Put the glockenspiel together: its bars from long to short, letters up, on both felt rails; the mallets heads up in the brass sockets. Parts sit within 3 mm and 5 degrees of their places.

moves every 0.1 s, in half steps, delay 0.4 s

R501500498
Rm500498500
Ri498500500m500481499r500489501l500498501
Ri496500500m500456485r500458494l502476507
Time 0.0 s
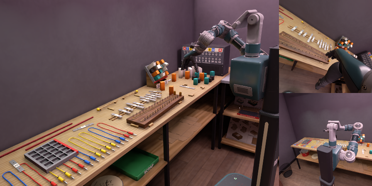C520 R576590595500600500436500577096t515488623i521606624m504606625r487607622l472604602e642536641

Ri495500500m502446462r502437467l506446496
Rm502461457r503452448l507440467
Ri498500500m502484471l505464455
Rl501491467
Rm500499494l500501485
Rm500500495r500500498l500501496
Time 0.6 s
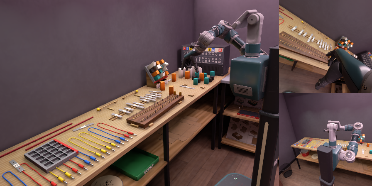C520 R576590595500600500436500577073t515488623i516604624m506547590r489542589l477547595e642536641

Rr500500496l500501497 B501502501
Rr500501497 B503506504
Rr500500498 B506511509
Rr500500499 B509517514
B512524519
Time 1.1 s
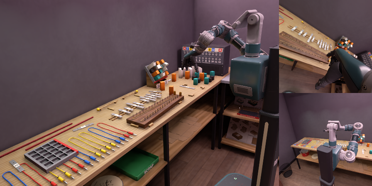C520 R576590595500600500436500577072t515488623i515606624m506543574r490540569l479539561e642536641

R498500495 B515530523
B518535528
B520540532
B522544535
B524549538
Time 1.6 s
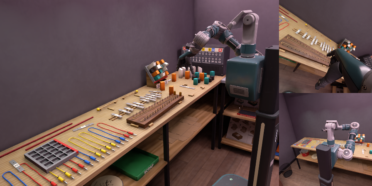C520 R563590588500600500432500573072t515488623i515606624m506543574r490540566l478539559e626536637

B526553542
B528557545
B529560547
B531563549
B531565551
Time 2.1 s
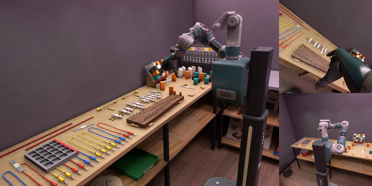C520 R533590567500600500423500564072t515488623i515606624m506543574r490540566l478539559e589536625

B532566552
B532568553
B533569554
B533569554
B533568553
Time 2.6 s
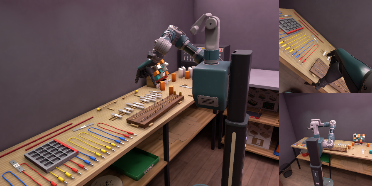C520 R497590533500600500413500549072t515488623i515606624m506543574r490540566l478539559e542536600

B532567552
B531566552
B531564551
B530561548
B528558545
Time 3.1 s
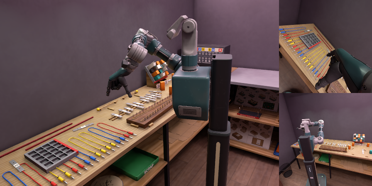C520 R465590489500600500405500531072t515488623i515606624m506543574r490540566l478539559e497535564

B526555543
B525551540
B524546537
B521541533
B519536529
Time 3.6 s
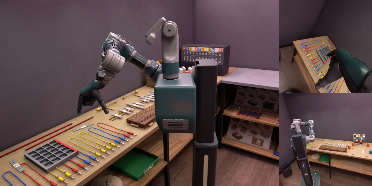C520 R445590446500600501401500514072t515488623i515606624m506543574r490540566l478539559e463535525

B516532525
B514526521
B510520516
B508514511
B504509507
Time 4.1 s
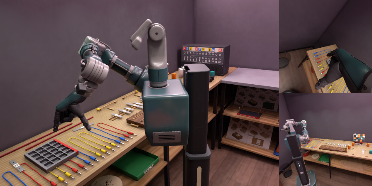C520 R436590415500600501400500502072t515488623i515606624m506543574r490540566l478539559e444535495

hold
hold
hold
hold
hold
